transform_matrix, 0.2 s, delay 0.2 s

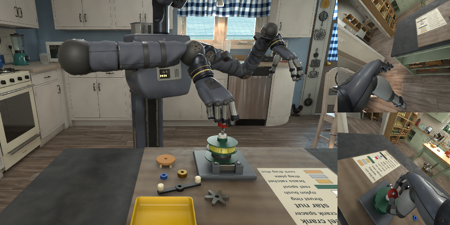R 553 -81 132, 2 17 -99, 99 -15 0, 15, tips 17 25 107, 18 67 108, 6 43 67, -10 41 60, -21 40 54. L 378 425 212, 0 0 -100, -100 0 0, 96, tips 15 12 123, 21 -106 124, 4 -106 125, -13 -107 122, -28 -104 102. Base. Camera 989 -514 344, -83 49 -28, 51 86 0
right matrix: 0.144 0.989 0.025 0.553 0.975 -0.146 0.170 -0.081 0.172 0.000 -0.985 0.132; gripper: 0.015; thumb: 0.017 0.025 0.107; index: 0.018 0.067 0.108; middle: 0.006 0.043 0.067; ring: -0.010 0.041 0.060; little: -0.021 0.040 0.054
left matrix: 0.000 -1.000 -0.001 0.378 -1.000 0.000 0.000 0.425 0.000 0.001 -1.000 0.212; gripper: 0.096; thumb: 0.015 0.012 0.123; index: 0.021 -0.106 0.124; middle: 0.004 -0.106 0.125; ring: -0.013 -0.107 0.122; little: -0.028 -0.104 0.102
base: 0.000 0.000 0.000

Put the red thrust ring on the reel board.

right matrix: 0.203 0.979 0.038 0.551 0.964 -0.206 0.168 -0.106 0.172 0.003 -0.985 0.169; gripper: 0.012; thumb: 0.017 0.026 0.106; index: 0.018 0.063 0.107
left matrix: 0.000 -1.000 -0.001 0.378 -1.000 0.000 0.000 0.425 0.000 0.001 -1.000 0.211
